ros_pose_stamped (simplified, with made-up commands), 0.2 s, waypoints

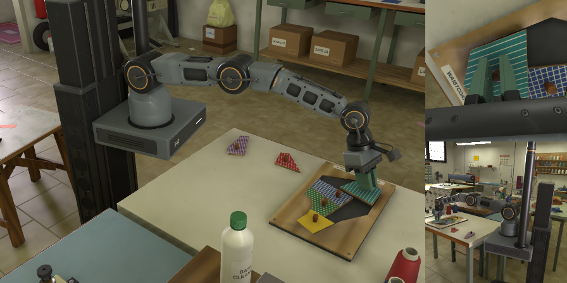R 767 -75 46, 34 -16 -93, -44 -90 -1, 13. Base. Camera 723 -1049 677, -33 80 -50, 92 39 1
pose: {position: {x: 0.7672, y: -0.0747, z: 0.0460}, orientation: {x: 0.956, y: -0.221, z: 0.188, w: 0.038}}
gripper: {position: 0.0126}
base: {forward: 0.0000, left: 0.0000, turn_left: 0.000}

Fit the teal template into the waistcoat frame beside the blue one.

pose: {position: {x: 0.7662, y: -0.0749, z: 0.0429}, orientation: {x: 0.955, y: -0.225, z: 0.189, w: 0.039}}
gripper: {position: 0.0004}
